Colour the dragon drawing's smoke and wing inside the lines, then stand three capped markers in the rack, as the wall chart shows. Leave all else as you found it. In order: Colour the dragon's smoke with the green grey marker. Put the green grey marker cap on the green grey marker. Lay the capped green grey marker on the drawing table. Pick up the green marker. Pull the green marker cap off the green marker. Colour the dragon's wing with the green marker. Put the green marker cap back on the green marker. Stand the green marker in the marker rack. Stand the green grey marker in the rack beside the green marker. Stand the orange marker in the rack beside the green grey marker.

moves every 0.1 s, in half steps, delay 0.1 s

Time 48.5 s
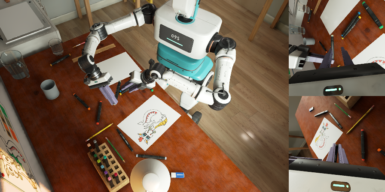C554 R469758430546582465417553515012e442718527 L484750448443579523582556511037e590711404

R518508504488474521500 L545516529516492482500
R518508504488474521500 L547516529518490482500
R518510504490474519500 L547518529516490482500
R518514504490474519500 L547522529514490481500
R518516502490472519500 L547524529516490482500
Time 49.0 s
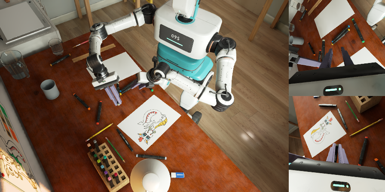C554 R474761431538586467408536488012e442718527 L497755455455584531589538526037e593713403

R518518504492472519500 L547524529516490482500e516506498
R518520504492472519500 L547526529514490481500e514502497
R518520504492472519500 L547528529514490481500
R518522504492472519500 L547530529514490479500
R518524502492472519500 L545530529514490479500
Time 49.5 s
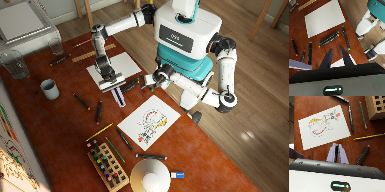C554 R479766431530590469410517461012e443719525 L510762463467586538590518539037e598715402

R518526504494474519500 L542530526512490483500
R516526504494476518500 L536526522510492485500
R512520501497480512500 L526518517507496489500
R508514501497486508500 L515510510503498492500
L508506503
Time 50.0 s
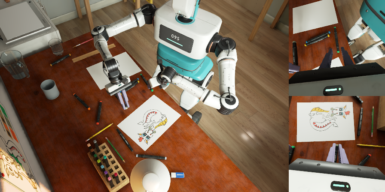C554 R483773432523593470419501441012e444721523 L520769469476586544588501547037e601719403

hold
L500500500
hold
hold
R500508500e500498500 L498512502
R500518500e500500502 L495526506
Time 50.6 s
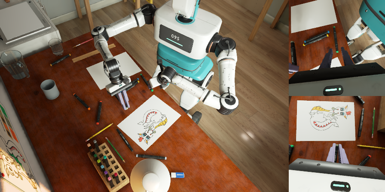C554 R483773432523592470420500440012e444721523 L520769469476587544588500547037e601719403

R498526502 L493538509
R498530502 L493544509500498500500
R500528500 L495538508
R500520500 L495528506
R500510500 L498514504
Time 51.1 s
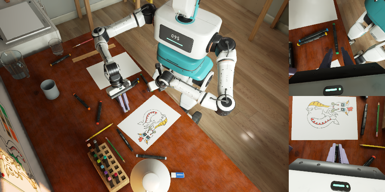C554 R483780432523593470420500440012e444723524 L518779472476587544588500548037e599724404

L500504502
hold
R500502500500498500522 L500500500500500500463
hold
R500500500500500500500
